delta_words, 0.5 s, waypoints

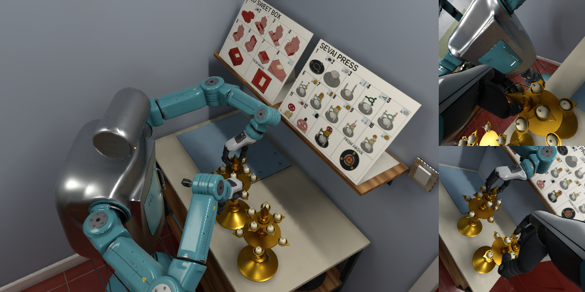R 25 937 681, 0 100 0, 66 0 75, 30, tips 15 15 107, 16 78 107, 6 43 74. L 51 998 921, 0 100 -1, 95 0 30, 23, tips 16 -27 124, 23 -66 125, 6 -65 125. Base. Camera 1347, 0 71 71, 100 1 0

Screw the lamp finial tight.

R right 0 close 1t500500500i500500500m500500500 L left 1 tipaway 1 ccw 18 open 3t500502501i500498500m500499500
